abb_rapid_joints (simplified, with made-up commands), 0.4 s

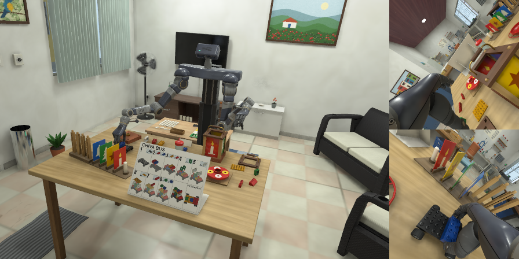R joints 41 48 -31 48 35 -56 -22, 633 -431 50, 1 -1 -100, 100 -1 1, 57, tips 15 11 124, 23 83 125, 6 83 125, -10 43 56, -22 42 51. L joints 23 9 47 134 56 -105 -58, 341 372 245, 46 15 -87, -87 28 -42, 96, tips 15 12 123, 21 -106 124, 4 -106 125, -13 -107 122, -28 -104 102. Torso joints 600. Base. Camera 2126 676 906, -88 -31 -37, -36 93 6
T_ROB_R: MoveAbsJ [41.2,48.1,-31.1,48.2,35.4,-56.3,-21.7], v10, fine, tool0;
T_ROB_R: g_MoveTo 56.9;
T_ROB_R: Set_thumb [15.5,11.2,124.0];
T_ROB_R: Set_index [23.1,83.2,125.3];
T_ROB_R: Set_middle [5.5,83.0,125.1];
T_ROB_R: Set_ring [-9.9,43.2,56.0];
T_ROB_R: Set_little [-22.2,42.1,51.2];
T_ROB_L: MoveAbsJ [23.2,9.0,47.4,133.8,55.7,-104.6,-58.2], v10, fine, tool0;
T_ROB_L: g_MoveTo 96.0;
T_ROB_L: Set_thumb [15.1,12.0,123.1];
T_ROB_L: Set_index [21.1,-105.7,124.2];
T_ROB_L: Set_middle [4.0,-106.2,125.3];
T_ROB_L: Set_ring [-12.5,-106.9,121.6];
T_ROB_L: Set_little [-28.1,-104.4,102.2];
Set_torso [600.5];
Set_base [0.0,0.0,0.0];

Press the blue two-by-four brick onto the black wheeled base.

T_ROB_R: MoveAbsJ [40.6,47.9,-31.1,45.9,35.7,-54.8,-22.5], v30, fine, tool0;
T_ROB_R: g_MoveTo 42.3;
T_ROB_R: Set_thumb [19.8,57.2,109.5];
T_ROB_R: Set_index [21.5,60.0,121.6];
T_ROB_R: Set_middle [5.2,59.8,119.4];
T_ROB_R: Set_ring [-10.1,42.5,55.7];
T_ROB_R: Set_little [-21.8,42.1,51.4];
T_ROB_L: MoveAbsJ [22.9,9.3,47.1,134.0,55.1,-104.6,-57.8], v10, fine, tool0;
Set_torso [599.6];
Set_base [0.1,0.0,0.0];
